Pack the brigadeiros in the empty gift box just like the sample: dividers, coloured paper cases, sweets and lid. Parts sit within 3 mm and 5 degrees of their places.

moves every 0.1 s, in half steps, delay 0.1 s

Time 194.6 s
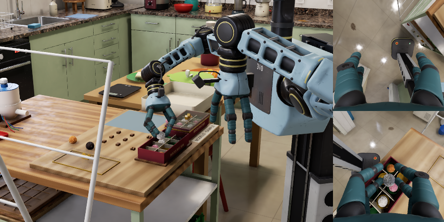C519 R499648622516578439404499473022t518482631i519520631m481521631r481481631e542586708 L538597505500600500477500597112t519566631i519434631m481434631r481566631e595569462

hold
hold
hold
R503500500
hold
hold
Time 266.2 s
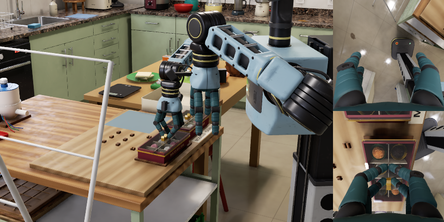C519 R503656640496600493590500456000t518492629i519507629m481512631r481488631e542584709 L524597516500600500494500600112t519566631i519434631m481434631r481566631e572569464

hold
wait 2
R502500501500498500500t500497501i500501501m500494498r500506498
R502498501t500482503i500517503m500510501r500489501
R502490501t500468503i500535503m500529501r500470501
R502478501499500502500t500463502i500539502m500535500r500465500
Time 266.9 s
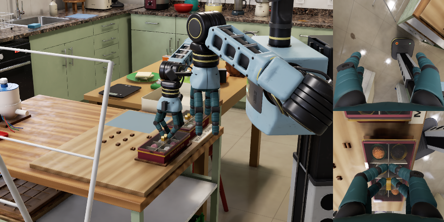C519 R503655640496600493590500456003t518490630i519509629m481513631r481487631e542583709 L524597516500600500494500600112t519566631i519434631m481434631r481566631e572569464

R502456501t500467498i500536498
R504434501t500484498i500518498
R513412500t500495499i500506499r500493499
R527396502t500501501
R543390504t500502501
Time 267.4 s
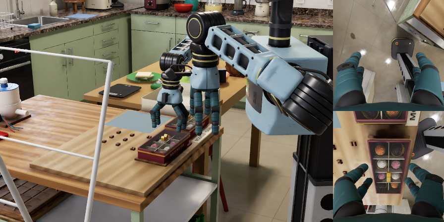C519 R503646640495600492590501456083t518450630i519550630m481547631r481453631e545581710 L524597516500600500494500600112t519566631i519434631m481434631r481566631e572569464

R556390508
R563396508
R562404507500500497500
R550422505
R535444505501500496500
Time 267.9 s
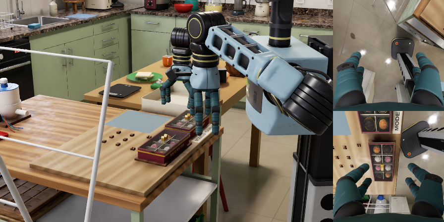C519 R513625641495600492590501456080t518452631i519549631m481548631r481452631e552579713 L524597516500600500494500600112t519566631i519434631m481434631r481566631e572569464

R520466504
hold
hold
R503498500
hold
